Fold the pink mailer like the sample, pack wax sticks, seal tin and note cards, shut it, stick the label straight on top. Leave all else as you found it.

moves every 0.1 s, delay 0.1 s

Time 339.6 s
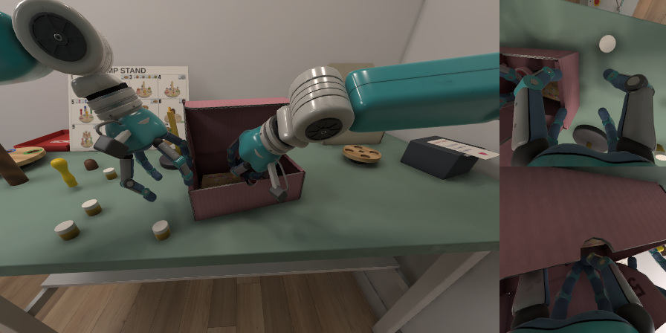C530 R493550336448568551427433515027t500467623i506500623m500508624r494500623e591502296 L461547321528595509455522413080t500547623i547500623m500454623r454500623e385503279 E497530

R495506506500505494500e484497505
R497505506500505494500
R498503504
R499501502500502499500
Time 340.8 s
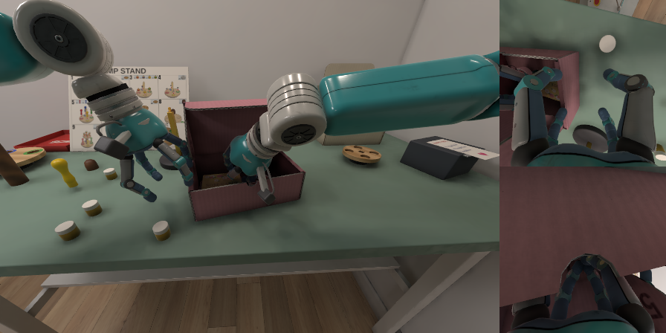C530 R491554339458573554423439522027t500467623i506500623m500508624r494500623e584502297 L462547321528595509455522413080t500547623i547500623m500454623r454500623e385504279 E497530

Li494500502
R501501501
hold
hold
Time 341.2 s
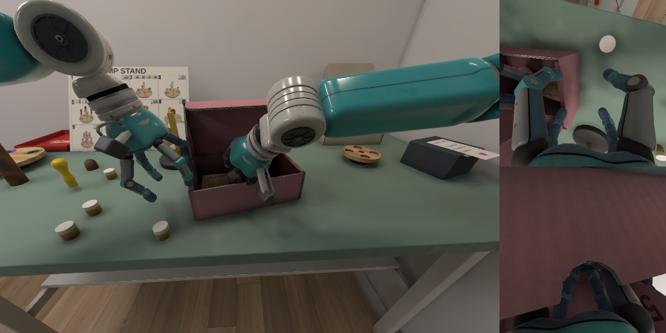C530 R491554339458573554423439522027t500467623i506500623m500508624r494500623e584503297 L462547321529595509455522413080t500547623i547500623m500454623r454500623e385504279 E497530

Lm500491501
hold
R500500501t500501499 Li494500501
R500501501t500500499
R500502501t500499500
R500503501
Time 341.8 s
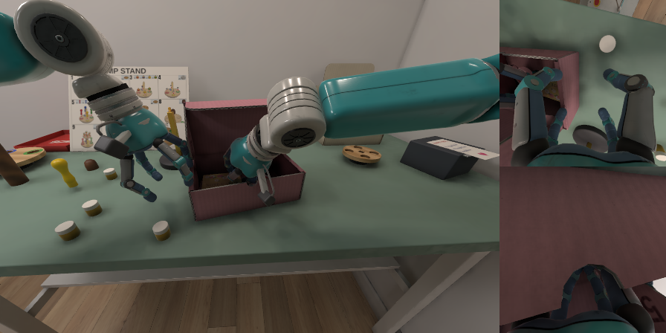C530 R491555339458573554423439522026t500468622i506500623m500508624r494500623e584503297 L462547321529595509455522413081t500547623i546500623m500453623r454500623e385504279 E497530

Rt500498501 Lm500492500
Rt500497502
Rt500496503 Lm500493500
Rt500495503
R500503501t500494502
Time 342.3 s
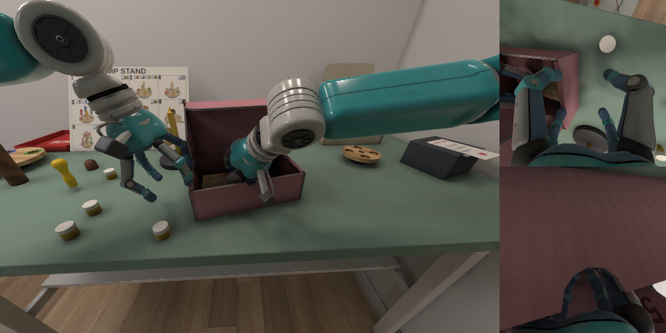C530 R491555339458573554423440522025t500470623i506500623m500508624r494500623e584503297 L461547321529595509455521413081t500547623i546500623m500453623r454500623e385504279 E497530

Rt500492501
Rt500491500
R500503501t500490499 Lm500494501
R502502501t500489499
R504502502499500500500t500490500 Li495500501
R505502502t500492502
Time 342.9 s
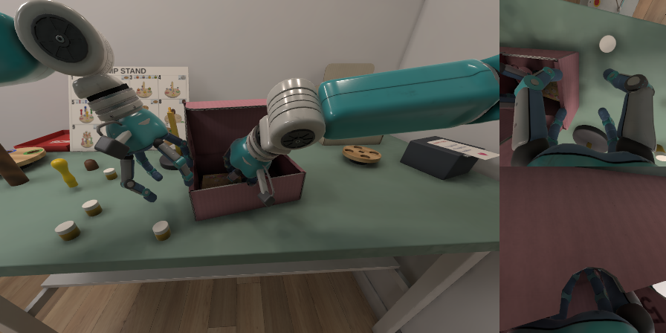C530 R491555339458572554423439521027t500467621i506500623m500508624r494500623e584503297 L462547321529595509455522413081t500547623i546500623m500453623r454500623e385504279 E497530

R505503502t500495504
R505503502t500498505
R505502503t500499505 Lm500495501
R504502503t500498504
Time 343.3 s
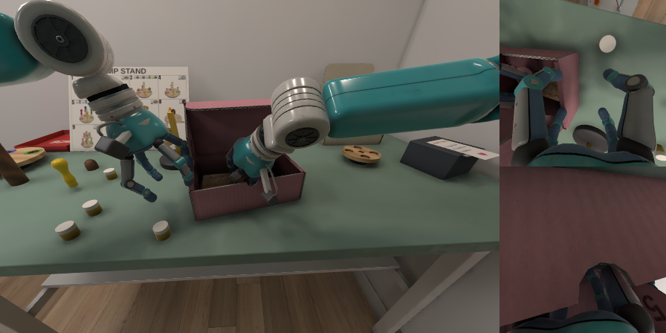C530 R493555339458573554423440522026t500469623i506500623m500508624r494500623e585503297 L462547321529595509455522413081t500547623i546500623m500453623r454500623e385504279 E497530

R503502503t500495502
R503503503t500492500
Rt500488497
R502502502t500487495
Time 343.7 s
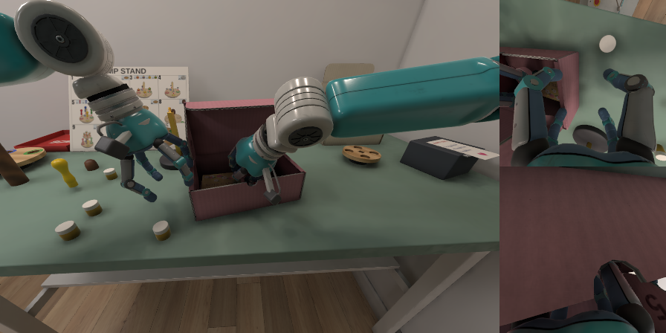C530 R494555339458573554423440522023t500471625i506500623m500508624r494500623e586502297 L462547321529595509455522413081t500547623i546500623m500453623r454500623e385504279 E497530

Rt500487495 Lm500496501
Rt500491497
Rt500497502
Rt500500503
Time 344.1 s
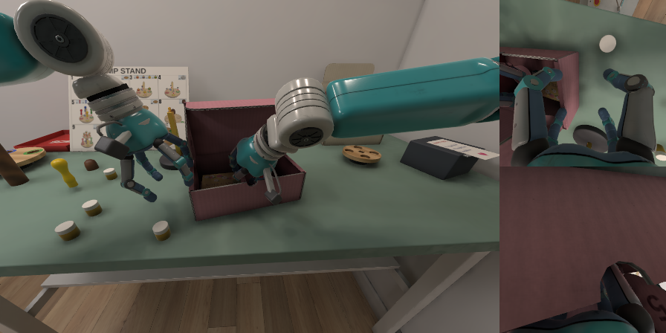C530 R494555340458573554423440522032t500462619i506500623m500508624r494500623e586502297 L462547321529595509455522413081t500547623i546500623m500453623r454500623e385504279 E497530

L499512499
R500499501t500511502i507500499m500505499r492500500 Lm500497501
R500496500t500507502i527500500m500524499r474500500 L499513499
R501492498
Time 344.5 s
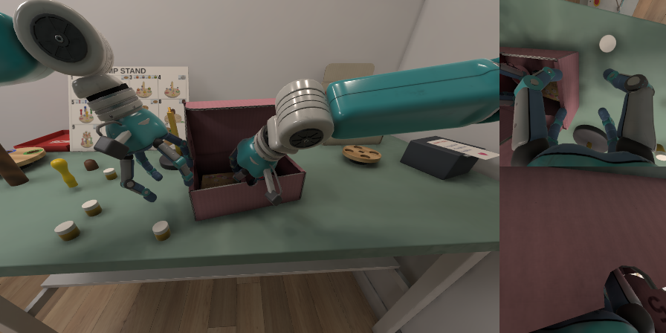C530 R494555340458573554423440522034t500461621i506500623m500508624r494500623e586503297 L462547321529595509455522413081t500547623i546500623m500453623r454500623e385504279 E497530

R501490497m500519500
R501490498499500501500i509500500 Li495500501
R499492501498503505500r496500500
R498496503497507508500
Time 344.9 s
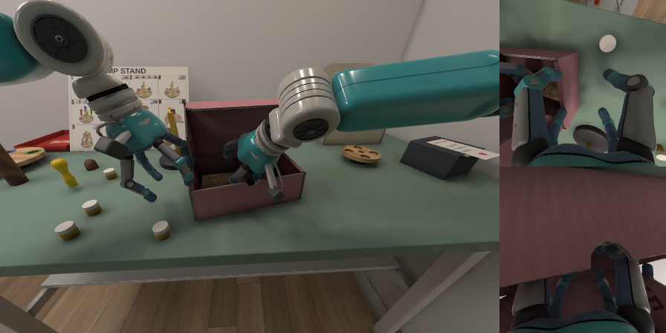C530 R495552338458573554424439522050t500467623i531500623m500531623r470500623e587501297 L462547321529595509455522413081t500547623i546500623m500453623r454500623e385504279 E497530

R497499504496508509500 Lm500498500
R497500504496507508500
R497502503497505505500
R496503502499502502500 Lm500498501
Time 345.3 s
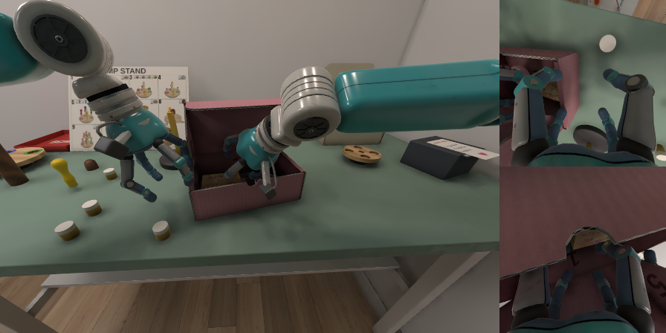C530 R494551339454570555435432533051t500467623i532500623m500532623r468500623e588505295 L462547321529595509455522413081t500547623i546500623m500453623r454500623e385504279 E497530

R496503502
R497503502
Lm500499501
hold
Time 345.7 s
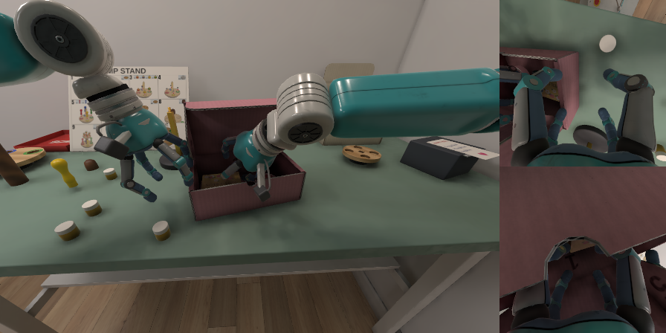C530 R492552340454570555436431534051t500467623i532500623m500532623r468500623e586507295 L462547321529595509455522413081t500547623i546500623m500453623r454500623e385504279 E497530

hold
R500500501
R500502501 Li496500502
R500503501
R500503501 Lm500500501
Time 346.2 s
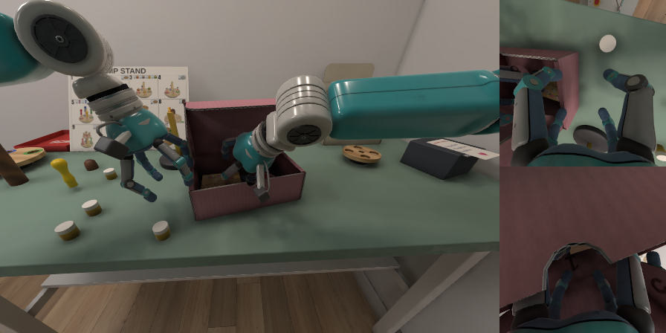C530 R492553340454570555436431534051t500467623i532500623m500532623r468500623e586507295 L462547321529595509455522413081t500547623i546500623m500453623r454500623e385504279 E497530

R500503501
R500503500
R500503500
R500503501
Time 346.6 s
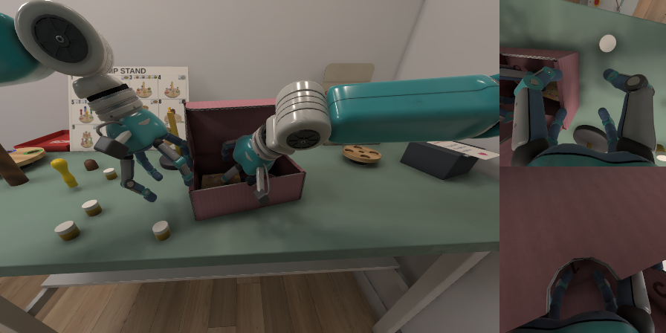C530 R492554340454570555436431534050t500468623i532500623m500532623r468500623e586508294 L462547321529595509455522413081t500547623i546500623m500453623r454500623e385504279 E497530

R500503501
Lm500501501
Rt500496501
hold
Rt500495502
Rt500494502
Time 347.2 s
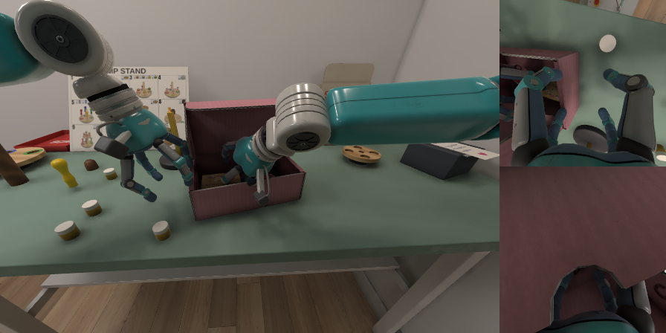C530 R492555340454570555436431534048t500470622i532500623m500532623r468500623e586508294 L461547321529595509455522413081t500547623i546500623m500453623r454500623e385504279 E497530

hold
R500502501t500493502
R501503501
R502503502t500492502 Lm500502501
R503503502
R503503502t500491502
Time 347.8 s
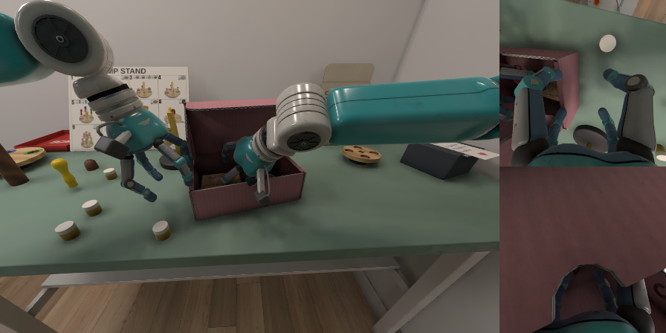C530 R492555340454570555436431534048t500470623i532500623m500532623r468500623e586508294 L462547321529595509455522413081t500547623i546500623m500453623r454500623e385504279 E497530

R504503503t500490502
hold
R503503502t500489502
Li495500501
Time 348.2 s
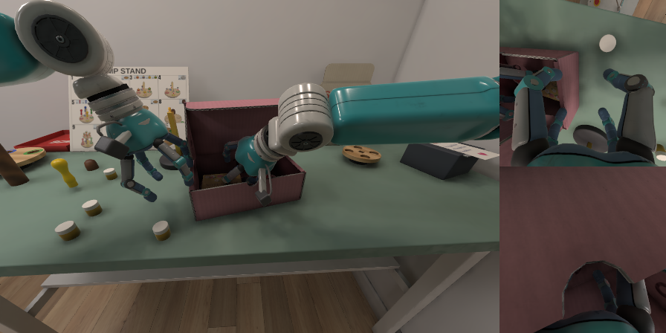C530 R493555340454569555436431534049t500470623i532500623m500532623r468500623e587508294 L462547321529595509455522413081t500547623i547500623m500453623r454500623e385504279 E497530

Rt500488502
Lm500503501
R502503502t500488502
R504503502t500487502
R505503502
R505504502t500487502
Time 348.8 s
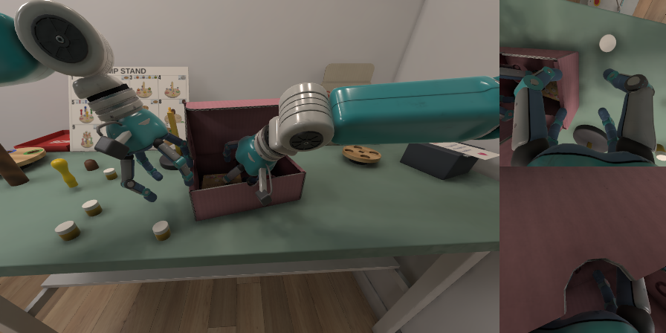C530 R493555340454569555437431534049t500469623i532500623m500532623r468500623e587508294 L462547321529595509455522413081t500547623i547500623m500453623r454500623e385504279 E497530

R505504503t500487502
R505504503
R505503503
R506504503t500486502
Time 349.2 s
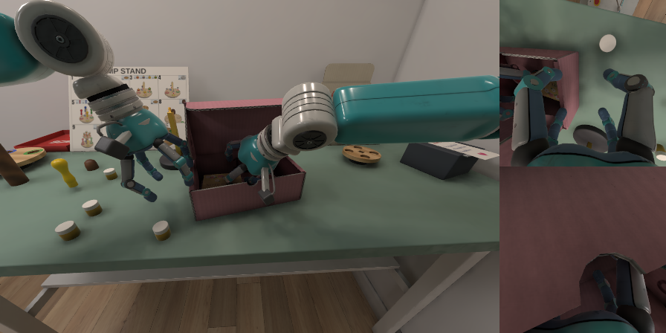C530 R494554341454569555437431534050t500469623i532500623m500532623r468500623e588508294 L462547321529595509455522413081t500547623i547500623m500453623r454500623e385504279 E497530

R505504503 Lm500504501
R504504502
R502500502t500502500
Rt500509499
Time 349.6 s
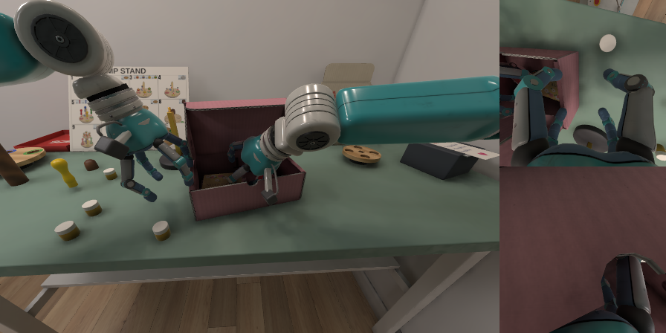C530 R496555341454570555436431534062t500456625i532500623m500532623r468500623e589508294 L462547321529595509455522413080t500547623i547500623m500453623r454500623e385504279 E497530

Rt500510499
Rt500506499
Lm500504500
R500498501
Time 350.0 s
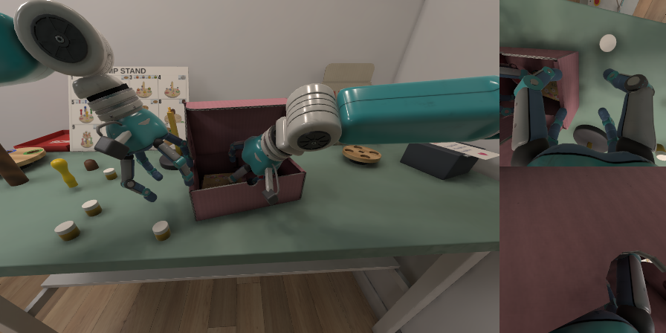C530 R496555341454570555436431534052t500466623i532500623m500532623r468500623e590508293 L462547321529595509455522413080t500547623i547500623m500453623r454500623e385504279 E497530

R500496501t500501500
R499494501 Li494500501
R499493500
R497495500
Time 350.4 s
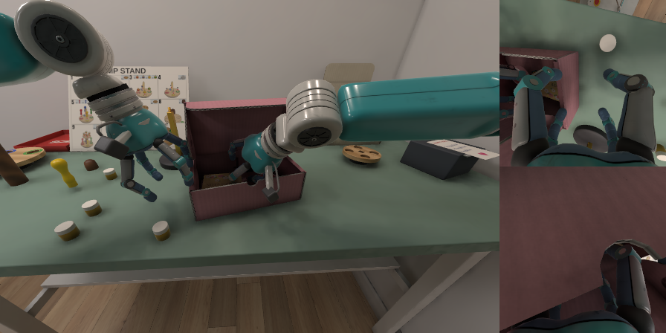C530 R496554341454570555436431534051t500467623i532500623m500532623r468500623e590507294 L462547321529595509455522413080t500547623i547500623m500453623r454500623e385504279 E497530

R495498500 Lm500505501
R493500499
R493501498
R494501499
